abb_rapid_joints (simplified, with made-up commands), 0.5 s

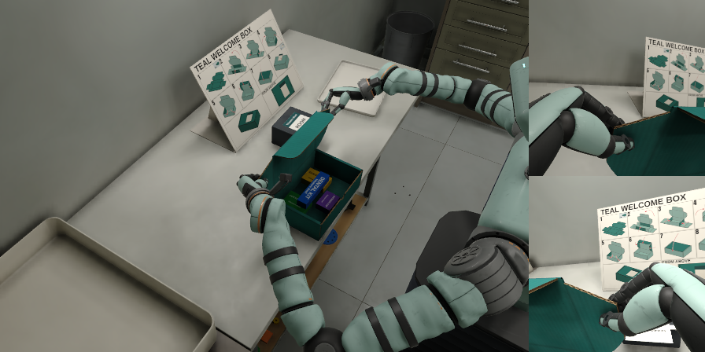R joints 47 57 -28 107 77 -52 90, 581 -143 1023, 12 82 -56, 99 -15 0, 1, tips 13 30 105, 18 43 106, 3 45 105. L joints 45 57 -23 103 86 -53 79, 590 172 1025, 11 -82 -56, -99 -13 0, 1, tips 13 -31 105, 17 -44 106, 3 -44 106. Torso joints 230. Base. Camera 151 791 1860, 39 -56 -73, -82 -57 0
T_ROB_R: MoveAbsJ [47.1,57.3,-28.3,107.0,76.6,-51.7,90.2], v10, fine, tool0;
T_ROB_R: g_MoveTo 1.0;
T_ROB_R: Set_thumb [13.0,30.2,104.8];
T_ROB_R: Set_index [18.1,42.9,105.7];
T_ROB_R: Set_middle [3.3,44.8,105.1];
T_ROB_L: MoveAbsJ [44.7,56.8,-22.7,102.5,85.6,-53.0,78.6], v10, fine, tool0;
T_ROB_L: g_MoveTo 0.8;
T_ROB_L: Set_thumb [12.9,-30.6,105.3];
T_ROB_L: Set_index [17.5,-43.7,106.0];
T_ROB_L: Set_middle [3.0,-44.2,106.0];
Set_torso [230.1];
Set_base [0.0,0.0,0.0];

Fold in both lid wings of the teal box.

T_ROB_R: MoveAbsJ [43.5,54.0,-26.3,114.8,57.8,-60.5,113.6], v80, fine, tool0;
T_ROB_R: g_MoveTo 0.0;
T_ROB_R: Set_thumb [15.0,48.2,96.7];
T_ROB_R: Set_index [16.0,28.0,99.3];
T_ROB_R: Set_middle [3.3,39.8,102.1];
T_ROB_L: MoveAbsJ [40.4,54.9,-20.6,111.9,65.7,-58.4,102.6], v80, fine, tool0;
T_ROB_L: g_MoveTo 0.0;
T_ROB_L: Set_thumb [15.0,-49.9,96.1];
T_ROB_L: Set_index [16.0,-31.0,100.1];
T_ROB_L: Set_middle [3.9,-36.5,102.0];
